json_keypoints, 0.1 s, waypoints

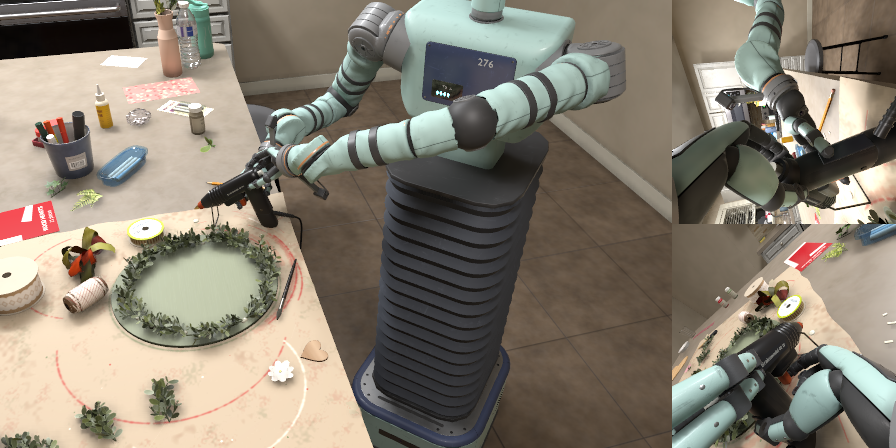R 375 -341 69, 75 63 -21, 48 -74 -47, 34, tips 13 9 104, 12 75 105, 5 36 62. L 376 -342 119, 36 -67 -65, 78 60 -18, 24, tips 13 -18 105, 17 -54 105, 4 -56 105. Camera 1257 348 823, -70 -39 -60, -49 87 1
{"right": {"points": [284.7, -416.8, 93.9, 361.5, -321.4, 81.4, 387.8, -361.5, 55.7], "thumb": [12.7, 8.8, 104.3], "index": [12.4, 75.4, 105.0], "middle": [5.4, 36.3, 62.1]}, "left": {"points": [332.6, -261.4, 197.2, 393.2, -328.6, 115.3, 358.6, -354.9, 123.2], "thumb": [13.2, -18.3, 104.7], "index": [17.4, -54.4, 105.2], "middle": [3.9, -55.7, 105.5]}}

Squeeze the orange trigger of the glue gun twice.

{"right": {"points": [284.9, -417.3, 94.3, 365.4, -327.8, 77.9, 383.8, -355.6, 60.0], "thumb": [13.5, 22.5, 103.4], "index": [13.3, 57.1, 105.0], "middle": [5.4, 36.2, 60.1]}, "left": {"points": [332.5, -261.1, 197.3, 387.4, -332.6, 116.7, 364.0, -350.3, 122.1], "thumb": [13.5, -33.0, 101.5], "index": [16.8, -46.3, 102.9], "middle": [4.2, -48.1, 102.6]}}
